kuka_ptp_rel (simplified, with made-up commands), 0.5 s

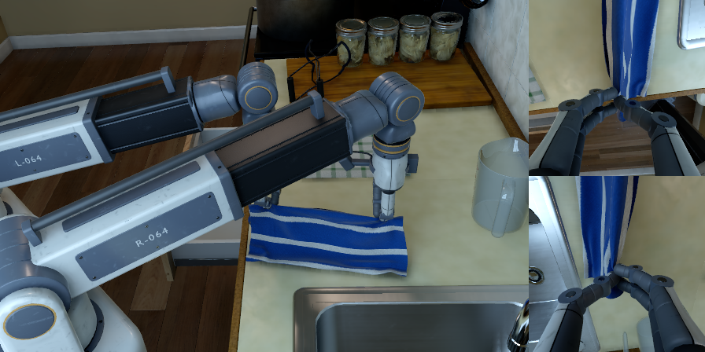R joints 18 99 166 2 -98 -59, 608 -344 1009, 3 3 -100, 75 66 5, 0, tips 0 -5 143, 12 4 144, -12 7 145. L joints -39 100 136 -1 -100 71, 483 -169 1014, 2 1 -100, -84 -54 -2, 0, tips 0 5 143, 12 -7 146, -12 -6 145. Torso joints 649. Camera -27 -782 1693, 50 61 -61, 73 -68 -7

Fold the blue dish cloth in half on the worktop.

R: SET_thumb({thumb_x 0.0, thumb_y 1.4, thumb_z -0.5})
L: SET_thumb({thumb_x 0.0, thumb_y -1.7, thumb_z -0.6})
L: SET_index({index_x 0.0, index_y 1.4, index_z -0.4})
